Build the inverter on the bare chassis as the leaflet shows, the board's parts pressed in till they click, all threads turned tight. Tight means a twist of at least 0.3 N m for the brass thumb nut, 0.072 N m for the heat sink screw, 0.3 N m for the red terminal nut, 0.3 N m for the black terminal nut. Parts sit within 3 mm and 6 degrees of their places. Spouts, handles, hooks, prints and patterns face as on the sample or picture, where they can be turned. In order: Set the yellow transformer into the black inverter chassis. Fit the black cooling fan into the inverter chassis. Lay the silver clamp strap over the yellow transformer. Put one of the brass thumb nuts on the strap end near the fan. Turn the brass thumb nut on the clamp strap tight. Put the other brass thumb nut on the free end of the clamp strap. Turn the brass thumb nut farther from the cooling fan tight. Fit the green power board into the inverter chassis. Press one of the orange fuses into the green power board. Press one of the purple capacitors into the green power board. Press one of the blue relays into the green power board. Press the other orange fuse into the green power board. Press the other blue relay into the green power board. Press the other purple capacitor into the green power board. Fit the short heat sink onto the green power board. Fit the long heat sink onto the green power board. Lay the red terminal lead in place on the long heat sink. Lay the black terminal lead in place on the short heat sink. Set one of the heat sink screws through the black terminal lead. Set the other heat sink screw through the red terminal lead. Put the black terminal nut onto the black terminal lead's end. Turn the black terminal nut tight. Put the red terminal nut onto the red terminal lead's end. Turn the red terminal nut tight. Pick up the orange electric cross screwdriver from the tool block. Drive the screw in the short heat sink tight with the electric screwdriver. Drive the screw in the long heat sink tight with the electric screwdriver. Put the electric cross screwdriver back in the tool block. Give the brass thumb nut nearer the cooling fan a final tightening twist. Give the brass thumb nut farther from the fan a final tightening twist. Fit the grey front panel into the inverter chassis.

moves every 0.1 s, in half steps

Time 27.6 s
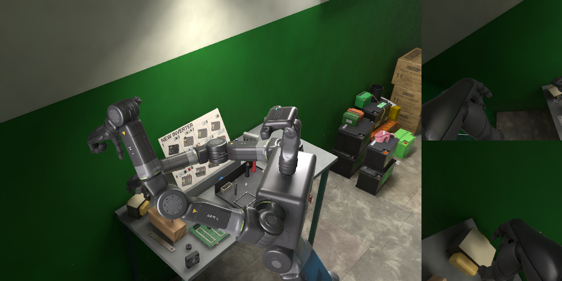C535 R413811592506599516407499537036t515512625i515581625m506544573r490540565l479539559e508757605 L414694514503600507594500465051t515500625i515411626m506457574r490460566l479461560e469708470

R517492537466510514500 L499592553513502494500t500483501i501520499m500500498r500500498l500499498
R515498535468510513500 L499594553513502494500t500497500i500501500m500500501r500500499l500499500
R515500531470508512500m500500501 L495592551515502493500t501484499i501511499m500500499r500500499l500500499
R512504523478506510500 L495594551515502493500t500505499i500490500m500500501r500500501l500500501e490580495
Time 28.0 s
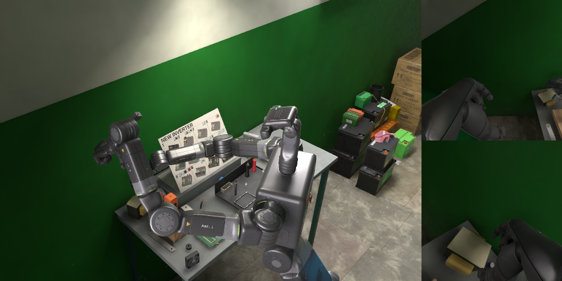C535 R416810599496600493410499543045t515506624i515588625m506544574r490540566l479539559e515762619 L413715525507598516593499463037t516490625i515419626m506457574r490460565l479461559e464726469

R508508516485504507500e517508522 L495596551515502493500
R504504507 L497596552515504493500i499491500
R502498503498500501500 L496592553516504495500
L496594553514502496500
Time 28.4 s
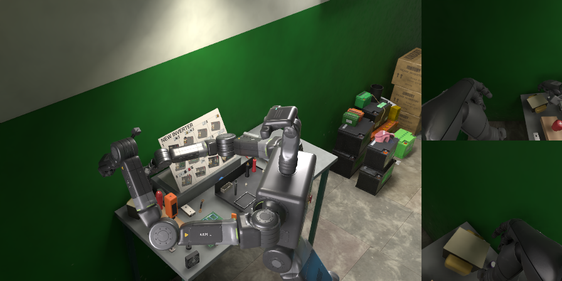C535 R416812600493599486411500545046t515505624i515588625m506544574r490540566l479539559e518763622 L411736537512596527592499461045t515495625i515412626m506457574r490460566l479461560e463743469

L495594551513502494500
L496596553515502493500
L496594553516502495500
L497592552514502496500
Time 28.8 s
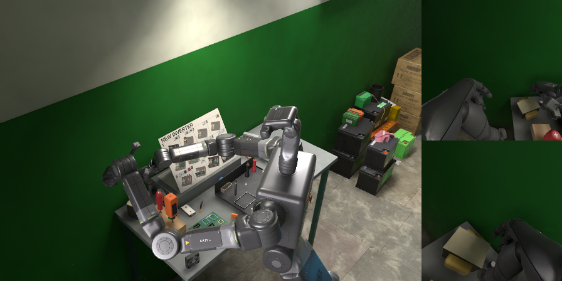C535 R416812601493599486411500545046t515505624i515588625m506544574r490540566l479539559e518763622 L410754547517592535592499460046t515495624i515412626m506457574r490460566l479461560e465758471

L496594550513502494500
L495594551513502494500
L495594551514502496500
L496596553514502496500
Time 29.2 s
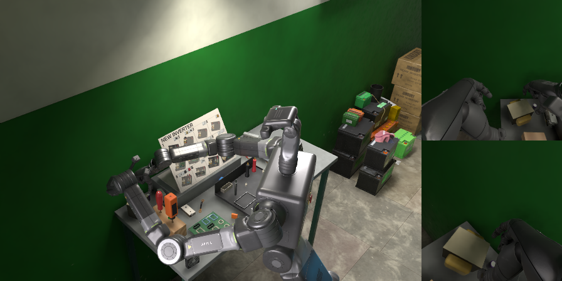C535 R416812601493599486411500545046t515505624i515588625m506544574r490540566l479539559e518763622 L409777560522587544591499458046t515495624i515412626m506457574r490460566l479461560e468770476

L495594551516502495500
L495594551516502495500
L496594550514502496500
L496584545511500495500
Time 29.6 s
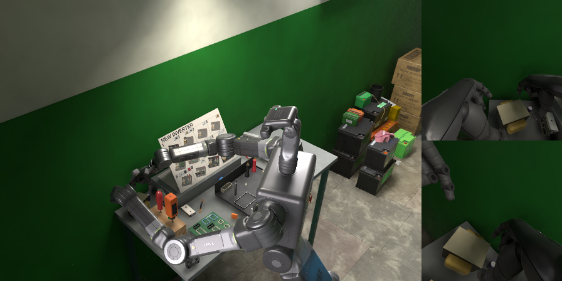C535 R416812601493599486411500545046t515505624i515588625m506544574r490540566l479539559e518763622 L407795570526581552590499456046t515495624i515412626m506457574r490460566l479461560e473779484

L497574540509500496500
L498562534509500496500
L498550527508500497500
L500526514504500500500
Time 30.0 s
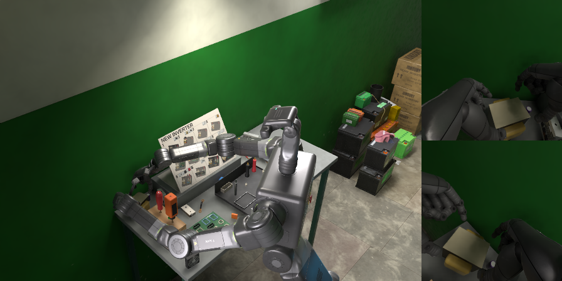C535 R416812601493599486411500545046t515505624i515588625m506544574r490540566l479539559e518763622 L407811579529576558589499455046t515495624i515412626m506457574r490460566l479461560e476780492

hold
L502496499
hold
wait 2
R501498497 L503494498
